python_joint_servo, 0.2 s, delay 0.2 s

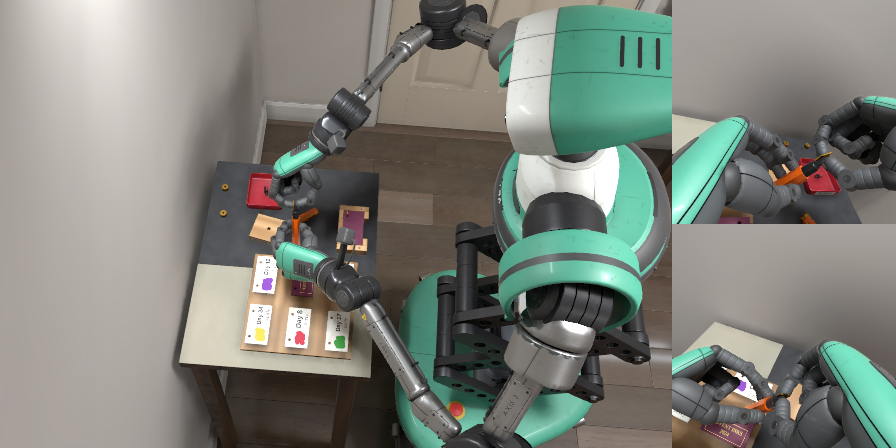R joints 70 50 -69 120 51 -57 75, 501 -29 847, -9 48 -87, 99 9 -6, 0, tips 18 37 106, 19 53 109, 7 44 63, -10 42 56, -22 41 52. L joints 28 44 -45 121 18 -31 99, 497 0 821, 15 -87 -47, -99 -17 0, 10, tips 15 -31 126, 24 -56 126, 5 -56 126, -10 -43 57, -21 -39 54. Torso joints 181. Base. Camera 381 687 1988, 3 -52 -85, -99 -11 4
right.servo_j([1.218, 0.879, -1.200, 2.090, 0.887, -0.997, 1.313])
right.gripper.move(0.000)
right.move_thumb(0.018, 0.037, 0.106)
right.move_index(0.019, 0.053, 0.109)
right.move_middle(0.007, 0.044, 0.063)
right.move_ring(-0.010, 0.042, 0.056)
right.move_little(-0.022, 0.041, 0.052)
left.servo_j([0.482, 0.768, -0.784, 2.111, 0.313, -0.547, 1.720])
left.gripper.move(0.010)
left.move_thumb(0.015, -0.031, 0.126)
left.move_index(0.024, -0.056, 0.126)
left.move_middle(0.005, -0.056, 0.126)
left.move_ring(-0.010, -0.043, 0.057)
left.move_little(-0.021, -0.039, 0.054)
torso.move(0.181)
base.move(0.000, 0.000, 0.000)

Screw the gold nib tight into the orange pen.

right.servo_j([1.226, 0.851, -1.197, 2.093, 0.862, -1.084, 1.408])
right.move_thumb(0.019, 0.051, 0.098)
right.move_index(0.022, 0.039, 0.098)
right.move_ring(-0.010, 0.042, 0.057)
right.move_little(-0.021, 0.042, 0.051)
left.servo_j([0.482, 0.768, -0.784, 2.109, 0.313, -0.545, 1.720])
left.gripper.move(0.000)
left.move_thumb(0.017, -0.056, 0.117)
left.move_index(0.021, -0.047, 0.122)
left.move_middle(0.005, -0.044, 0.119)
left.move_ring(-0.010, -0.042, 0.057)
